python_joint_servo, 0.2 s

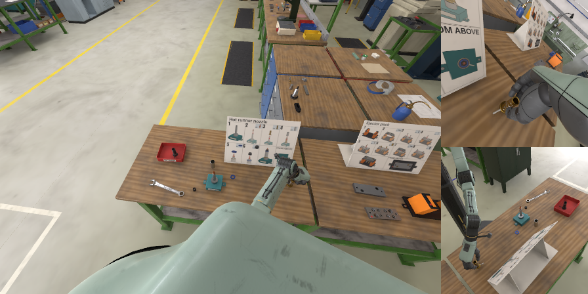R joints 99 27 63 -26 -63 47, -92 -647 56, 0 0 -100, -77 -64 0, 26, tips 20 33 149, 31 78 150, 9 78 150, -13 49 79. Torso joints 812. Base. Head -62 52. Camera 65 -67 926, 29 -54 -79, -88 -47 0
arm.servo_j([1.733, 0.473, 1.100, -0.456, -1.098, 0.821])
arm.gripper.move(0.026)
arm.move_thumb(0.020, 0.033, 0.149)
arm.move_index(0.031, 0.078, 0.150)
arm.move_middle(0.009, 0.078, 0.150)
arm.move_ring(-0.013, 0.049, 0.079)
torso.move(0.812)
base.move(0.000, 0.000, 0.000)
head.move(-1.083, 0.906)

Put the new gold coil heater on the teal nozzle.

arm.gripper.move(0.018)
arm.move_thumb(0.020, 0.037, 0.149)
arm.move_index(0.031, 0.073, 0.150)
arm.move_middle(0.009, 0.074, 0.150)
